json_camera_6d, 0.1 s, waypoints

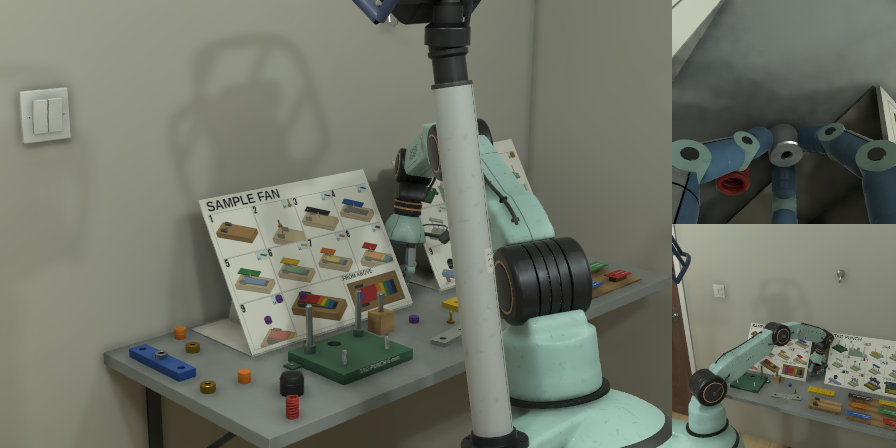R 128 127 2153, -15 98 10, -58 0 -81, 21, tips 0 -18 147, 17 10 147, -16 9 147. Base. Camera 685, 0 -97 -25
{"arm": {"position": [0.128, 0.127, 2.153], "rotation": [0.799, 0.180, -0.574, -0.583, -0.003, -0.813], "gripper": 0.021, "thumb": [0.000, -0.018, 0.147], "index": [0.017, 0.010, 0.147], "middle": [-0.016, 0.009, 0.147]}, "base": [0.000, 0.000, 0.000]}

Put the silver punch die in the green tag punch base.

{"arm": {"position": [0.128, 0.127, 2.152], "rotation": [0.795, 0.183, -0.578, -0.587, -0.004, -0.810], "gripper": 0.006, "thumb": [0.000, -0.012, 0.144], "index": [0.009, 0.005, 0.143], "middle": [-0.008, 0.005, 0.142]}, "base": [0.000, 0.000, 0.000]}
